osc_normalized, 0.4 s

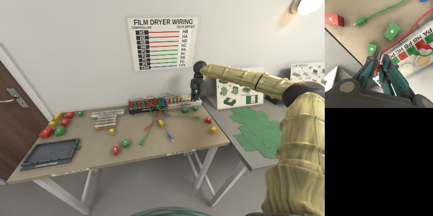R 810 -487 99, 2 -3 -100, 87 50 1, 13. Base. Head -17 38. Camera 133 -26 609, 75 -23 -61, -29 -96 0

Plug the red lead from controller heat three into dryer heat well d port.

[-0.044, -0.007, 0.081, 0.006, 0.005, -0.716, 1.00, 0.000, 0.000, 0.000, 0.000, 0.000]
